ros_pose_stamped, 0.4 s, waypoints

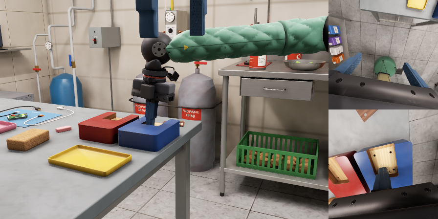R 1015 -125 44, 9 8 -99, -99 -10 -10, 0. L 731 215 302, 0 0 -100, 0 -100 0, 110. Camera 520 576 299, 52 -82 -24, -85 -53 -1
right_pose: {position: {x: 1.0151, y: -0.1252, z: 0.0440}, orientation: {x: -0.742, y: 0.668, z: -0.009, w: 0.060}}
right_gripper: {position: 0.0000}
left_pose: {position: {x: 0.7307, y: 0.2148, z: 0.3018}, orientation: {x: -1.000, y: 0.000, z: 0.001, w: 0.000}}
left_gripper: {position: 0.1100}

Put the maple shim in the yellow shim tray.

right_pose: {position: {x: 1.0190, y: -0.1691, z: 0.0421}, orientation: {x: -0.745, y: 0.664, z: -0.012, w: 0.062}}
right_gripper: {position: 0.0004}
left_pose: {position: {x: 0.7306, y: 0.2148, z: 0.3019}, orientation: {x: -1.000, y: 0.000, z: 0.000, w: 0.001}}
